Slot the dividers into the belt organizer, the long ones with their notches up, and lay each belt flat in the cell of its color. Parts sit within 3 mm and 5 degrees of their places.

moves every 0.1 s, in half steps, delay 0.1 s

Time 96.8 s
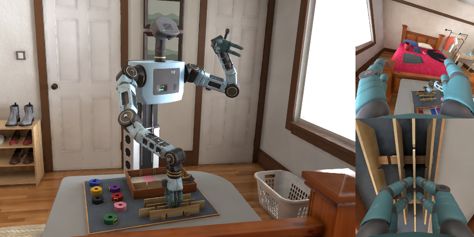C514 R500667557500600500531500405000t519492630i519507631m481507631r481492631e446588606 L565502663512513402403479486112t519566631i519434631m481434631r481566631e586564734

R500492500t500518490
R498468502
R498438504
R494408519
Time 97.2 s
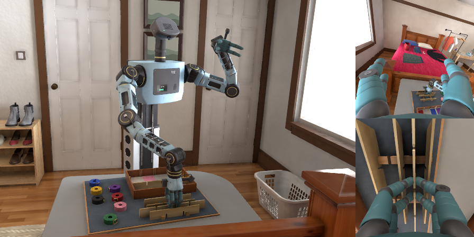C514 R501666557500600500531500405000t519492630i519506631m481506631r481493631e446588606 L565502663512513402403479486112t519566631i519434631m481434631r481566631e586564734

R486396538500498500500
R476416571e419500498
R466448603
R463480623502500500500
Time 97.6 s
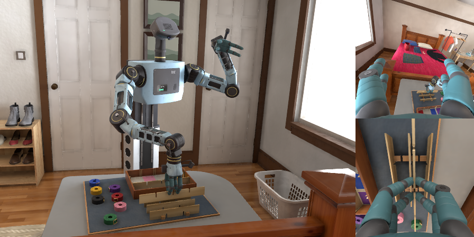C514 R499651562501600499532499405000t519492630i519506631m481506631r481493631e435588604 L565502663512513402403479486112t519566631i519434631m481434631r481566631e586564734

R459498632504500498500
R460506634
R460508634504500498500
R460508636
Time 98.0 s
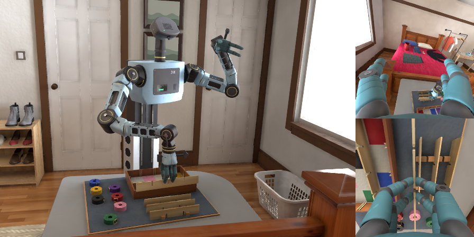C514 R493649583502600499532499405000t519492630i519506631m481506631r481493631e420590609 L564502663512513402403479486112t519566631i519434631m481434631r481566631e586564734

R460508636504500498500
R460508636
R458508634
R460508634502500498500
